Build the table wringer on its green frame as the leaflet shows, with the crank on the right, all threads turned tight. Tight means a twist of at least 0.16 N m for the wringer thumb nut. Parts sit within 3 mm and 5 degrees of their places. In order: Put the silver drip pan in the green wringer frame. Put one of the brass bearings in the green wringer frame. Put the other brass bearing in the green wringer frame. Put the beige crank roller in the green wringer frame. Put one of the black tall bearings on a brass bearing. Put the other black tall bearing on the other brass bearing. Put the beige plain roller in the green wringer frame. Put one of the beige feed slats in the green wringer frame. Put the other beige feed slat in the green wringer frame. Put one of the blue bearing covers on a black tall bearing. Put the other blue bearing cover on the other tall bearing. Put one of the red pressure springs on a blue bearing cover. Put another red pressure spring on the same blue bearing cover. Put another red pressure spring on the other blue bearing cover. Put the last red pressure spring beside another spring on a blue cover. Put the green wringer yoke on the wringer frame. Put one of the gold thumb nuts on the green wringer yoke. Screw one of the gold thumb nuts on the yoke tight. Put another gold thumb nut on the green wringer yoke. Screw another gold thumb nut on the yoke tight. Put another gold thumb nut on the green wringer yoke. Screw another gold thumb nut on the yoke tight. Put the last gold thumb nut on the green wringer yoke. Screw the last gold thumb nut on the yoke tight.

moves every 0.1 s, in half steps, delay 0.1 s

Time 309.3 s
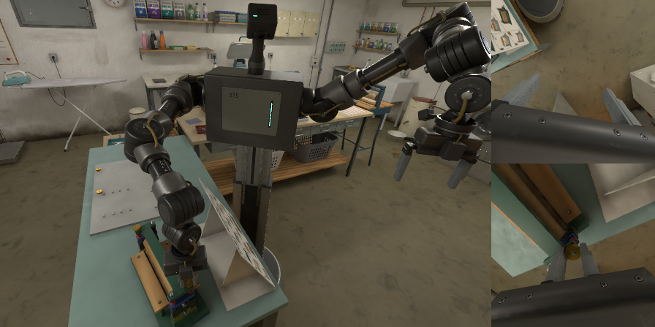C531 R465669354500600500597500523025e432577399 L611581368500600500598500481110e632502427

hold
hold
hold
hold
R497474503e491472498
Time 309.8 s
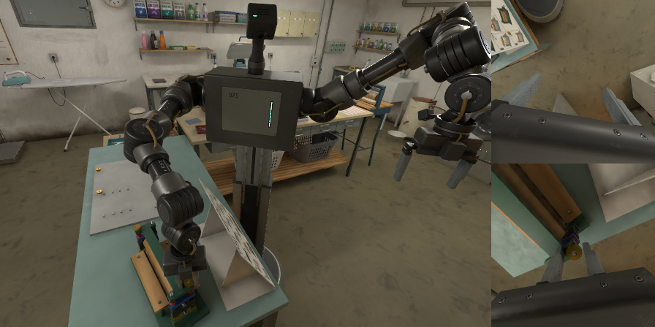C531 R465669354500600500597500523034e432577399 L611581368500600500598500481110e632502427

R490452507500498500503e477452501
R470446519500494500500
R450462536500490500500e429458513
R422480553500486500500e402458523
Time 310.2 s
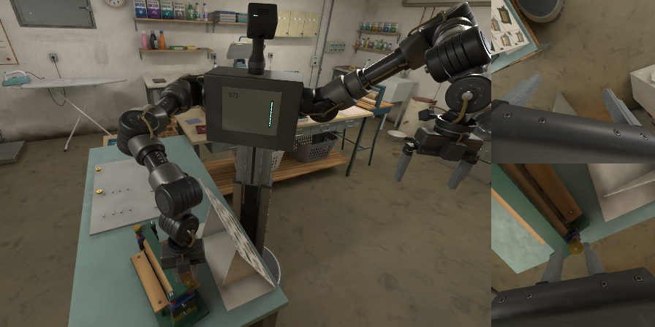C531 R463662355500600500597500524037e428570399 L611582368500600500598500481110e632502427

R399492568502482499500e383466535
R384500578502482499500e373482550
R382502579502480499500e375484558
R384504578500480500500
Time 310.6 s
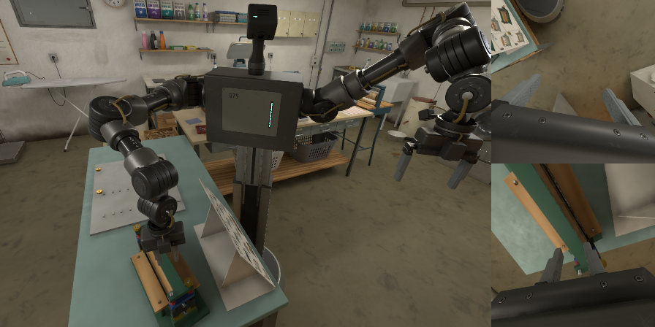C531 R445659367500600500594500535037e406564406 L611581368500600500598500481110e631502428

R384502580500480500500
R387502584502480499500
R390502585502480499500
R390502585500480500500
